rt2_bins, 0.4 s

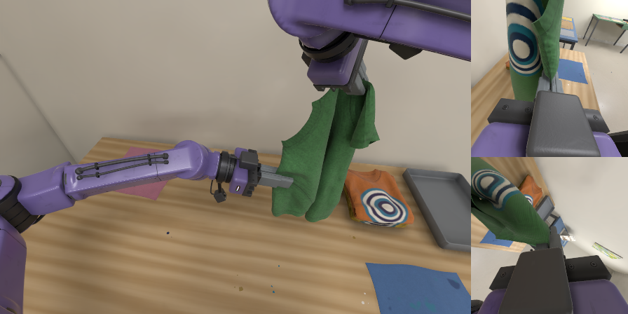R 512 -141 507, 47 -57 -67, 70 -22 68, 7. L 469 -55 298, 10 -97 -24, -100 -9 -5, 6. Base. Head 8 44. Camera 132 11 681, 71 10 -69, 14 -99 0

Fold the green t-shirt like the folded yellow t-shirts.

0 119 128 122 136 134 144 236 125 155 141 158 116 134 254 128 128 128 128 128
